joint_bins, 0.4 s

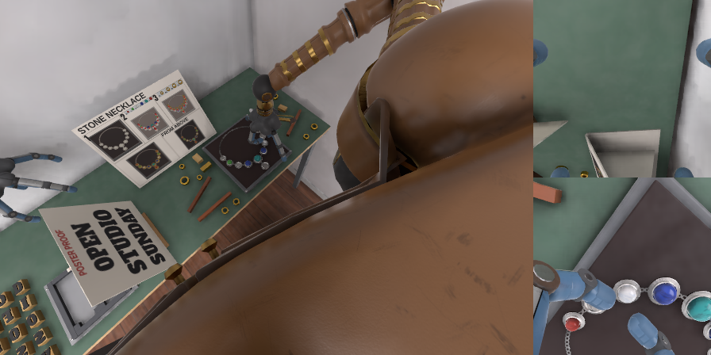R joints 63 97 -129 123 72 -54 -25, 498 -351 53, 0 0 -100, 1 100 0, 24, tips 0 -22 162, 137 0 164, 0 22 162, -136 0 166. L joints 60 72 -84 84 82 -88 -111, 737 417 167, 2 -20 -98, 68 72 -13, 190, tips 0 105 179, 105 0 179, 0 -105 179, -105 0 179. Torso joints 448. Base. Camera 84 -36 809, 31 -25 -92, -61 -79 0

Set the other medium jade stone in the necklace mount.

128 135 139 97 167 128 85 33 128 127 129 131 128 125 128 128 128 126 128 126 128 127 127 127 127 129 127 248 128 128 128 128 128 128 128 128 128 128 128 128 131 128 128 128
